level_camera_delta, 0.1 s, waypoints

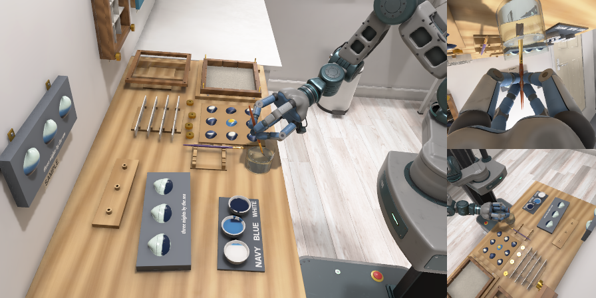R 133 549 740, -78 30 -56, 11 -80 -59, 13, tips 0 -15 157, 15 0 157, 0 17 157, -15 0 157. Base. Camera 670, 5 64 76, 100 -8 0

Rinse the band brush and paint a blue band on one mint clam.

R499501476500501501488t500507496i487496493m502492497r510496495 B500500500
